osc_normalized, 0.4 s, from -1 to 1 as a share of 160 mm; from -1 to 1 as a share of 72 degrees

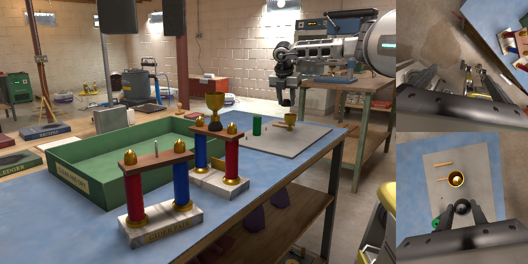R 197 -669 1004, -15 -31 -94, -90 44 0, 39. L 395 289 1262, 0 0 -100, 0 -100 0, 110. Base. Camera 316 516 1245, 19 -93 -30, -98 -19 -3

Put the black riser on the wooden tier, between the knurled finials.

[0.451, 0.375, 0.213, 0.003, -0.004, 0.021, 0.47, 0.000, 0.000, 0.000, 0.000, 0.000, 0.000, -1.00, 0.000, 0.000, 0.000]
